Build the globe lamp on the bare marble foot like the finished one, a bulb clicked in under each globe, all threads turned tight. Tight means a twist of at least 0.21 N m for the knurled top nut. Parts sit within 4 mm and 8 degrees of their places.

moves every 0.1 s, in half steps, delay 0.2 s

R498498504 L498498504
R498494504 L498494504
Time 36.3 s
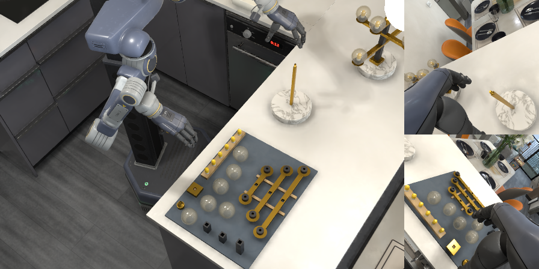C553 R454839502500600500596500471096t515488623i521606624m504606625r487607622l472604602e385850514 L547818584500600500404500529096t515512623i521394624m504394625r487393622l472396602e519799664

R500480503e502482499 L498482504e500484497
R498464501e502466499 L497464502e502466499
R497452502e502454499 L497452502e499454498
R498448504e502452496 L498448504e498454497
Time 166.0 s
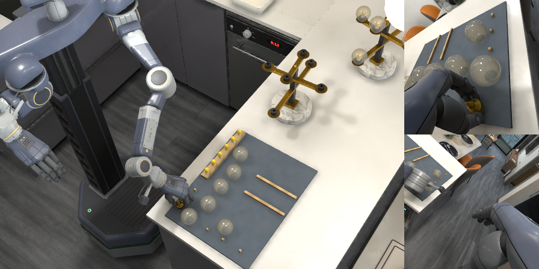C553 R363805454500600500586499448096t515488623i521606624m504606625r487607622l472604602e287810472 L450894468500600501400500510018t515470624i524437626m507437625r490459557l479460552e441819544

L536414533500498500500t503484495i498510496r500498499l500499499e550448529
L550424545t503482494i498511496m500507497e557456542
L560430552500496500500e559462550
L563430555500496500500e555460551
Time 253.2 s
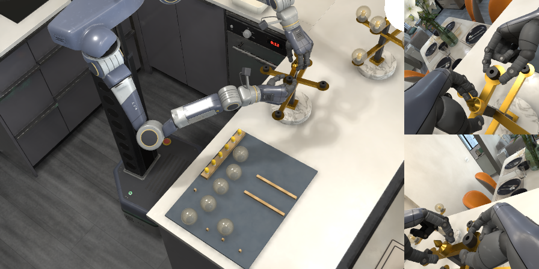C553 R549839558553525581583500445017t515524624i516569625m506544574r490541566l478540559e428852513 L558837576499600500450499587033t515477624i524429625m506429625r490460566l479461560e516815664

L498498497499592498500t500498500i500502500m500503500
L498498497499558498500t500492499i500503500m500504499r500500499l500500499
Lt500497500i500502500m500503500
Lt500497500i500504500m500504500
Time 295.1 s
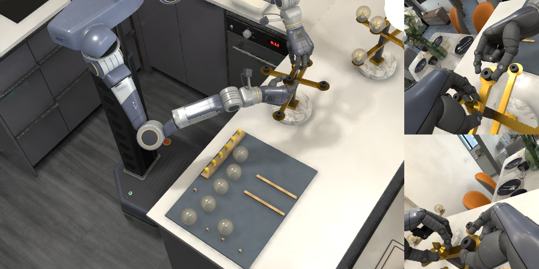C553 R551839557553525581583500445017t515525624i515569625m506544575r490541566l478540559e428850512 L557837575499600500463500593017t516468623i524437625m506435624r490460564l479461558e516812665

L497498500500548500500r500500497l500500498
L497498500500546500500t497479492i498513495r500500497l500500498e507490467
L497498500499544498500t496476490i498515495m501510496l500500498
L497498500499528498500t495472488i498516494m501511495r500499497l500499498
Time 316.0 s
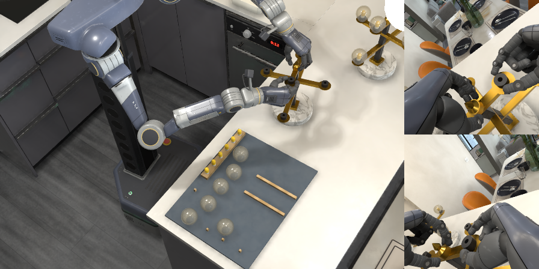C553 R552839556553525581583500445017t515524625i515569626m506544574r490540566l479540559e429850512 L558837573500600500418500557026t515475624i523435625m506433625r490460566l479461559e517809662

R496498501 L497498502500512500500t500494499i500502499m500504499r500500499
L497498502500532500500t501480495i499508497m500510496r500500497l500499498
L497498502500546500500t503469489i498514495m499515494l501500497e495510514
L497498502500550500500i498515494r500500497l501499497
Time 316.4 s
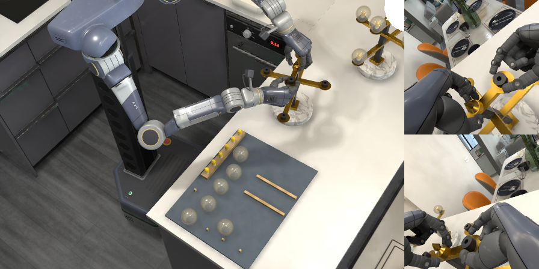C553 R552839556553525581583500445017t515524624i515569626m506544575r490540566l479540559e429850512 L558837573500600500422500562022t515472623i524437625m506434625r490460566l478461559e517810662

R498498501 L497498500498550501500t501472488i497516494m500513494r500500497l501499498
R499498498 L497498500498552501500t498471487i497518493m500513494r500500497l501500498
R500498497 L494498499499552498500r500500497l500500498
R502498496 L493498498499552498500t495472488m500511495r500500497l500500498
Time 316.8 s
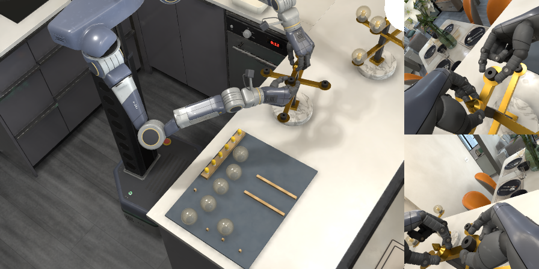C553 R552839556553525581583500445017t515524624i515569626m506544575r490540566l479540559e429850512 L559837574499600500453500588017t521469623i523436625m505437624r490460561l479460555e516813663

L490496497500542500500e504498482
R497498500t500502500 Lt492473488i498521492r500499497l500499498e504490489
hold
Rt500504500 Lt489473488m501508496l500499498
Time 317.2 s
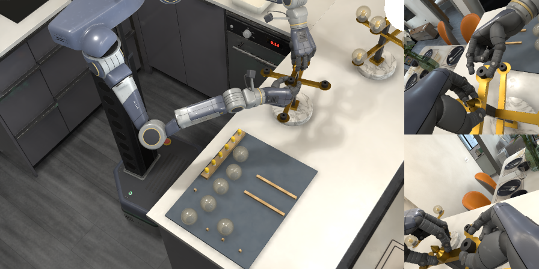C553 R553839555553525581584500445020t515521625i515569626m506544575r490540566l479540559e430849511 L559838574500600499478501597015t524468623i523435625m504440623r490460559l479460553e517813662

Rt500505499
Rt500506499 L489496499500510500500t488473488r500499499l500499499
R497498500 L488496497500522500500
R499498498t500506499 L489496496503530500500
Rt500507499 L488496497503534500500t488474488r499499500
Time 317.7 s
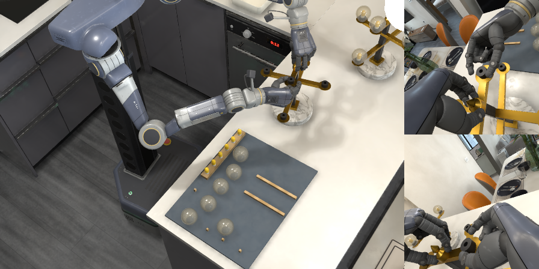C553 R553839555553525581584500445020t515522625i515569626m506544575r490540566l479540559e430849511 L559838574500600499480501598015t522467623i523434625m504440624r490459556l478458551e517813662

R499496498 L486496495500528500500
Rt501508499 Lt486474488i498523492m502506497
R499498498t501509499 L486496495501508502500
L486496495
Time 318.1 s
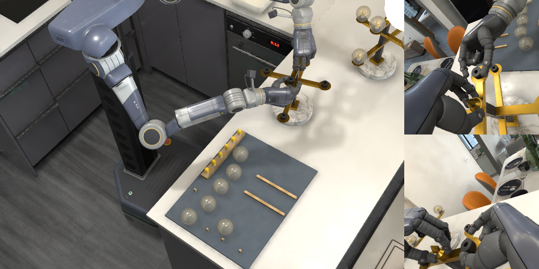C553 R553839555553525581584500445020t515521625i515569626m506544575r490540566l479540559e430849511 L560838574500600499498501600015t522467623i524434625m504441623r490458556l478458551e517813658

Rt502510499
Rt502510498 L486496495501510502500
Rt502511498 L486496495501522502500
Rt502511498 L488496494501532502500
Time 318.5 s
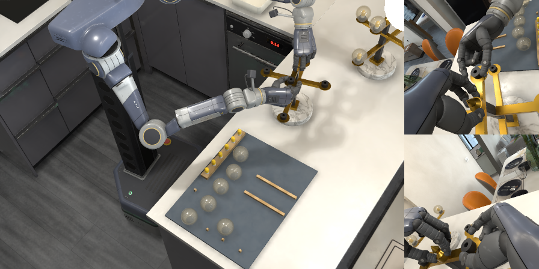C553 R553839555553525581584500445020t514521625i515569626m506544575r490540566l479540559e430849511 L560838574500600499500501600014t522467623i526435625m504441623r490457556l478458551e517812657

Rt502511498 L488496494501534502500
Rt502512498 L485496494501528502500
hold
Rt502513498 Lt484473488m502503498
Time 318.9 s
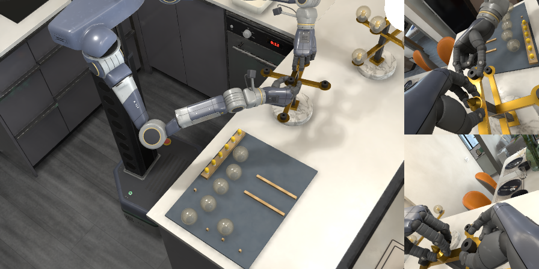C553 R553839556553525581584500445019t514522625i515569626m506544575r490540566l479540559e430849511 L560838574500600500516500599014t523467623i526434625m504442623r490457556l478458551e518811653

hold
hold
R498498497t502513497 L486496495
R496498498t502514497e502494496
R493498498 L488496497
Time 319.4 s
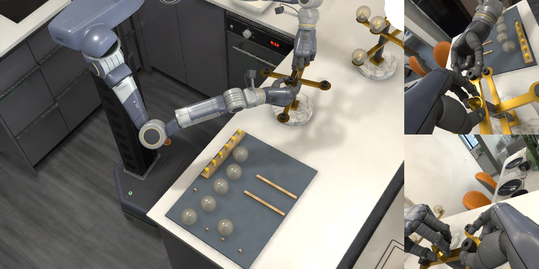C553 R553839556553525581584500446019t515523625i515569626m506544575r490540566l479540559e430849511 L560838574500600500520500598013t524467623i526434626m504443623r490457556l478458551e518811652

L489496496
hold
R498498497
Rt503512498
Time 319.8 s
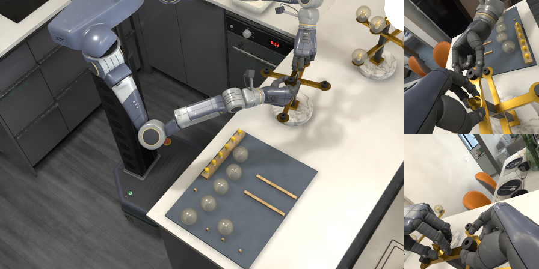C553 R553839556553525581584500445016t515525624i515569626m506544575r490540566l479540559e429849511 L560838574500600499520501598014t524467623i526434626m505442623r490457556l478458551e518810651

Rt503511498
Rt502507498i499504500 Lt490479491i496517494m501503498
R498496497t502505498i499505500 L490496497t495493498i499506498m501501499
R496496498t502505499i500504500 L492496499t500501500i500499500m500499500
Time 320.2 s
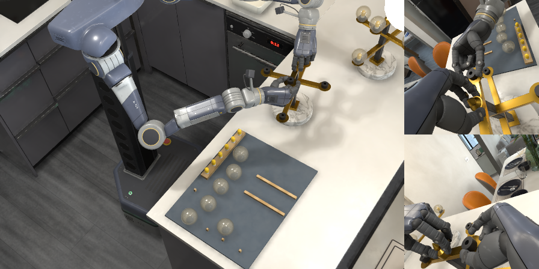C553 R552839556553525581584500445016t515525624i515569626m506544575r490540566l479540559e429849511 L560838574500600499521501598014t524467623i526434626m505442623r490457556l478458551e518810651

R494496499t502504499 Lt499502500i500498500m500498500
R492496499t502503499 Lt498503500i500497500m500496500
L492494499t498504500i500497500m500495500
Rt501501500 Lt494510501i499494499m501487501r500500503l500502503
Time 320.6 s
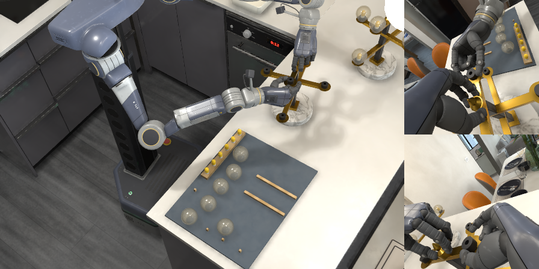C553 R552839556553525581584500445019t515525624i515574626m506544575r490540566l479540559e429849511 L560838574499600500522500598018t526469623i526431626m504441623r490457556l478458551e518810651

R496498501t501499500 Lt493509502i498497500m502487502r500501504l500501503
Rt500498501 Lt493506501i498499500m502492501r500502507l501502505
Rt499495501 Ll501501503
Rt498495501 Lm500501500r500499503
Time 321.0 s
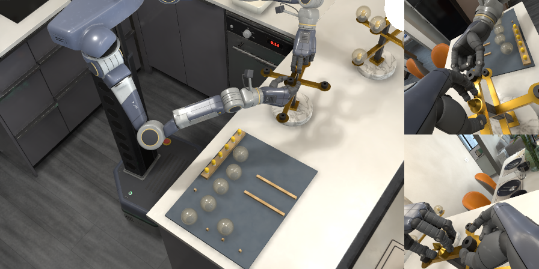C553 R552839555554525581583500445019t517525623i515574626m506544575r490540566l479540559e429849511 L559837573499600500523500597037t519479624i525426625m506427625r490458560l478459554e518810650

R494498499 Lr500500502l500500502
R481492482 Lt499500500r500500502
R465486461 L494494502l500500502
R454482447 L496470501m500499500r500501501
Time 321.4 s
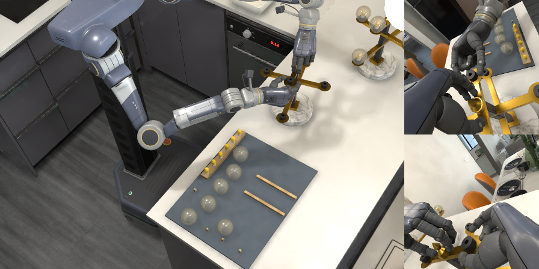C553 R551839555553525581584500445024t515520625i515574626m506544575r490540566l479540559e429850511 L560837573499600500523500597037t516479624i524427625m506427625r490459564l478460557e518810650

R447480445498500501500e457498470 L494440499l501500501
R443478453492498503500e459490466 L489420499e504450489
R438474462485496507500 L479422496500494500500t500505500i500496500m500496500e503454498
R429472466479496511500 L454462490502482499500t500513500i500487500m500487500l500501501
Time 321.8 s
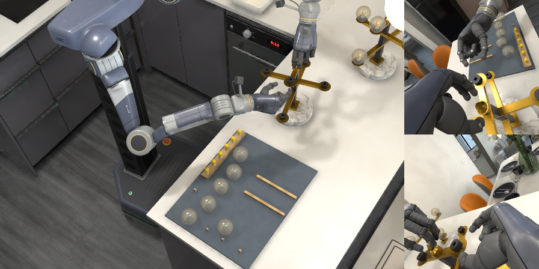C553 R542835544554526580583500445024t515520625i515574626m506544575r490540566l479540559e420850506 L559829573499600500523500597038t515479624i524427625m506426625r490460566l479460559e519806650

R421468463474496512500 L428508485502474499500t500521500i500480500m500480500
R414468460473494514500 L412538484500470500500t500525500i500476500m500476500
R411466457473494514500e451458457 L411550483498468501500t500520498i499484499m500480500
R410464456473494514500e450452458 L410554481498468501500i499490498
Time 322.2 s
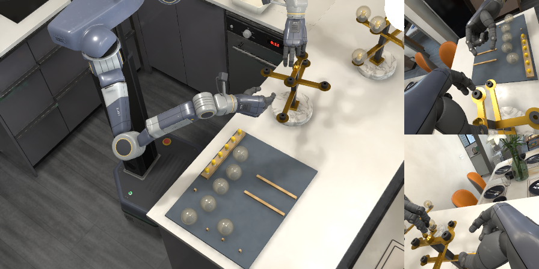C553 R526830536549543576585498447024t515520625i515574626m506544575r490540566l479540559e411847499 L548824571500600501509499600072t515496625i524409626m506409625r490460566l479461560e519804655

R407466455471494515500e449450463 L410554478500468500500
R409466457471494515500e450448468 L410554478500468500500t500502500
R410466456471494515500e450448471 L413554479498468501500
R410464456473494514500e449448476 L422554477498466501500
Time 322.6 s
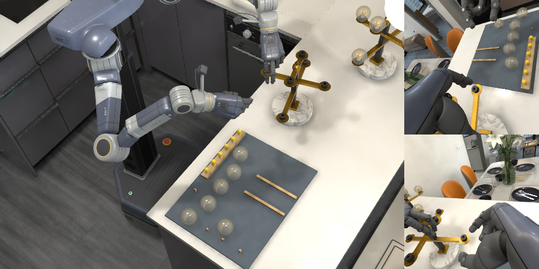C553 R506824526540563566587496451024t515520625i515574626m506544575r490540566l479540559e399838490 L529836567500600501484499599096t515512623i523397625m506394625r490460566l478461560e516813663

R410464458473494514500 L431554472500466500500
R410464458471494515500 L442556464500466500500
R411466457471494515500 L453558458500466500500
R411466457473494514500e446450496 L465558454500464500500
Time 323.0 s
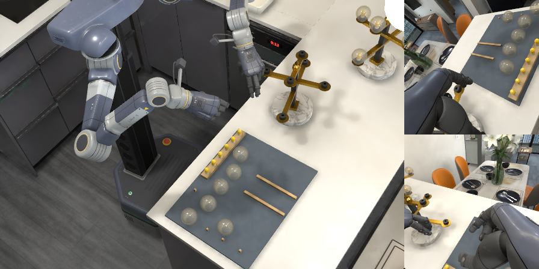C553 R483816514529581550589496455024t515520625i515574626m506544575r490540566l479540559e384824485 L511849560500600500458500591096t515512623i523397625m506394625r490460566l478461560e516819658

R410466458473494514500 L472558451500464500500
R410466458471494515500 L475558448500464500500e493520422
R411466460471494515500 L477560450500464500500e486522420
R411466460473496514500 L478558451499464498500e480526422
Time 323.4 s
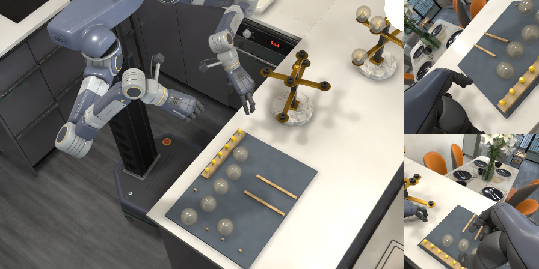C553 R466811506520592535591496459024t515520625i515574626m506544575r490540566l479540559e374817485 L505861550500600501438499578096t515512623i523397625m506394625r490460566l478461560e516823646

R411466460473496514500 L477556454499466498500e475526425
R414468463474494515500 L481546462500472500500e476520435
R418470465474494515500 L485534471500478500500e478516451
R431476470477496513500 L492520483e486508473
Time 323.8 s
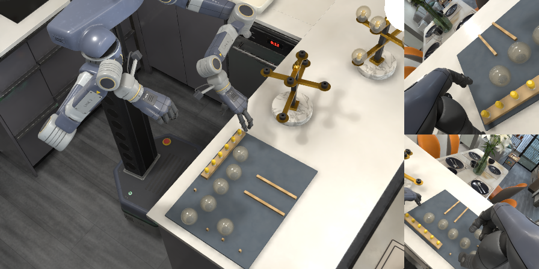C553 R443804494507599513593498463024t515520625i515574626m506544575r490540566l479540559e360808489 L500875538500600501419499558096t515512623i523397625m506394625r490460566l478461560e510829626

R447480477482498509500 L498506497497496500500
R470488490489498506500
L501498504500500500500
R500498503 L500498503
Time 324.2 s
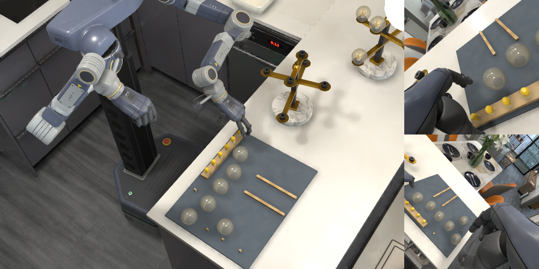C553 R432800488500600500594500465024t515520625i515574626m506544575r490540566l479540559e355805491 L499877536500600500415500553096t515512623i523397625m506394625r490460566l478461560e508830623

hold
hold
hold
hold
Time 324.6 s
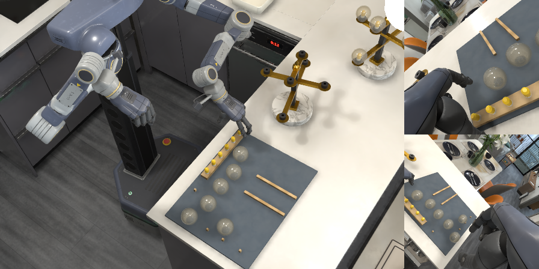C553 R431800488500600500594500466024t515520625i515574626m506544575r490540566l479540559e354805492 L499877536500600500415500553096t515512623i523397625m506394625r490460566l478461560e508830622

R502498506 L502498506
hold
hold
hold
hold
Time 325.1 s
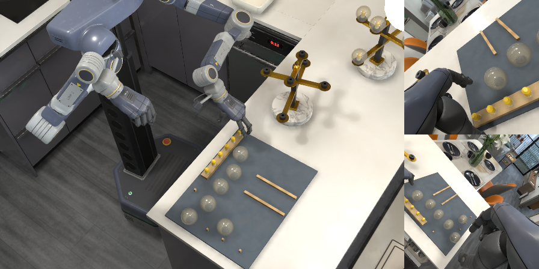C553 R432800488500600500594500465024t515520625i515574626m506544575r490540566l479540559e354804492 L499877536500600500415500553096t515512623i523397625m506394625r490460566l478461560e508830623

hold
Li499497499m499513500
Li496497499m498539491
Li493498499m499556468
Li494500499m501544454
Lm501520462
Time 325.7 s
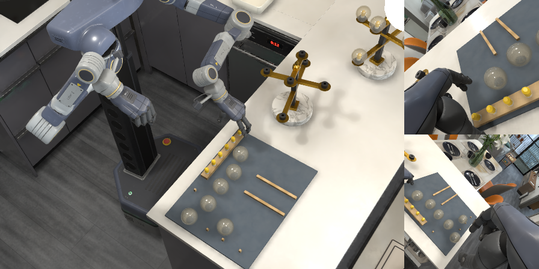C553 R432800488500600500594500466024t515520625i515574626m506544575r490540566l479540559e354805492 L499877536500600500415500553094t515512623i522395624m505413624r490460566l478461560e508830623

hold
Lm501501494
hold
hold
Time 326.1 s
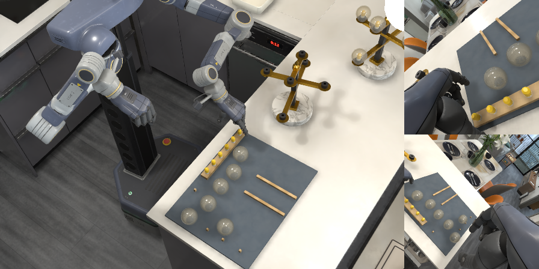C553 R432800488500600500594500466024t515520625i515574626m506544575r490540566l479540559e354805492 L499877536500600500415500553072t515512623i516395624m506456576r490460566l478461560e508830623

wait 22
L498504501t500493501i500514502
L498510501t500488501i500519502
L498512501t500487501i500516501
L500512500t499487500i499512500
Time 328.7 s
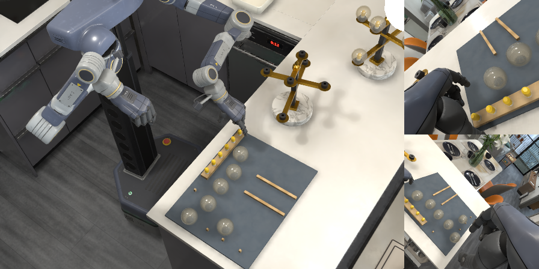C553 R432800488500600500594500466024t515520625i515574626m506544575r490540566l479540559e354805492 L499878536500600501415500553063t515508624i516404625m506457575r490460566l478461560e508830623

L499512498t499487500i499512500
L498512501t500487500i500512500
L498512501t500488500i500512500
L498512501t500490500i500505500
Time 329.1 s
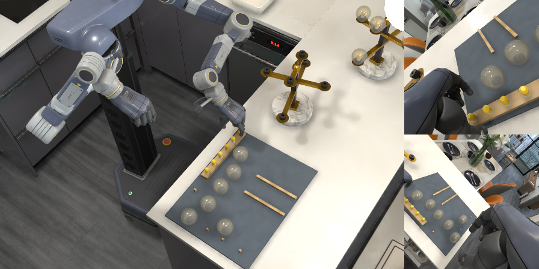C553 R432800488500600500594500466024t515520625i515574626m506544575r490540566l479540559e354805492 L499881535500600501415500553033t515489624i515424625m506457575r490460566l478461560e507832623

L498512501t500491500i500504500
L498512501t500501500i500504500
L500512500t501496499i501509498m500500498r500499499l500499499
L500512500t500499500i500501500m499500500r500499500l500499500
